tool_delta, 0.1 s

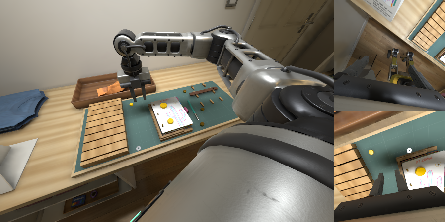R -119 317 370, 1 100 -1, 96 -1 27, 31. L -357 64 -49, 0 100 0, 75 0 66, 110. Base. Head -41 48. Camera 427, 0 74 68, 100 0 0

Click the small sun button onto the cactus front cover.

R548461502500501500500 L500500500500500500500 B500500500
